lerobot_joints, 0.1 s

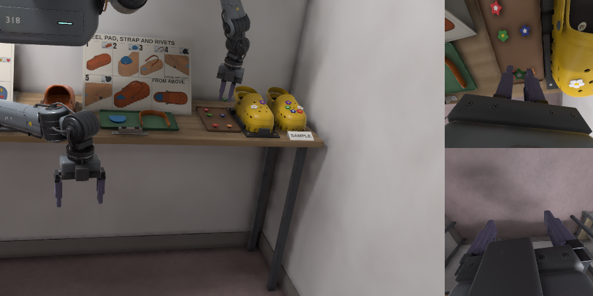R joints 10 -9 -42 88 0 -102 43, 386 70 -16, 0 0 -100, 0 -100 0, 94. L joints 20 130 -109 108 -10 21 44, -66 661 112, -7 -6 -100, 50 86 -8, 24. Torso joints 430. Base. Camera 1502 -79 657, -82 40 -40, 38 92 14
{"right_j1.pos": 9.9, "right_j2.pos": -8.9, "right_j3.pos": -41.7, "right_j4.pos": 88.4, "right_j5.pos": -0.2, "right_j6.pos": -101.7, "right_j7.pos": 42.7, "right_grip.pos": 100, "left_j1.pos": 19.8, "left_j2.pos": 129.6, "left_j3.pos": -108.8, "left_j4.pos": 108.0, "left_j5.pos": -10.4, "left_j6.pos": 20.9, "left_j7.pos": 44.5, "left_grip.pos": 25, "t1.pos": 429.8, "forward.pos": 0.0, "left.pos": 0.0, "turn_left.pos": 0.0}

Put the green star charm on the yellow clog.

{"right_j1.pos": 9.9, "right_j2.pos": -8.9, "right_j3.pos": -41.6, "right_j4.pos": 88.4, "right_j5.pos": -0.3, "right_j6.pos": -101.7, "right_j7.pos": 42.6, "right_grip.pos": 100, "left_j1.pos": 13.7, "left_j2.pos": 128.3, "left_j3.pos": -99.9, "left_j4.pos": 101.3, "left_j5.pos": -16.1, "left_j6.pos": 30.1, "left_j7.pos": 40.8, "left_grip.pos": 25, "t1.pos": 429.7, "forward.pos": 0.0, "left.pos": 0.0, "turn_left.pos": 0.0}
